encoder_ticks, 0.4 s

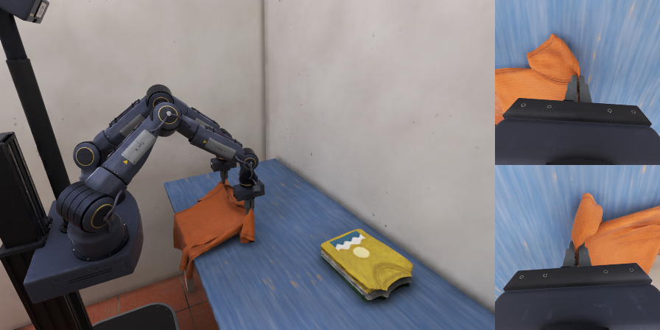R joints -38 72 -55 74 38 57 -103, 573 -109 97, 0 0 -100, -100 -1 0, 4. L joints -25 62 -38 76 10 51 -92, 571 185 96, -1 9 -100, 100 1 -1, 2. Torso joints 573. Base. Camera 210 -984 731, 35 84 -42, 92 -40 -4
1619,2866,1428,2892,2479,2701,878,4,1765,2750,1619,2916,2158,2625,1004,2,573,0,0,2048

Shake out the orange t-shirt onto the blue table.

1710,2948,1423,2685,2485,2778,924,6,1833,2846,1633,2714,2166,2712,1011,0,572,0,0,2048
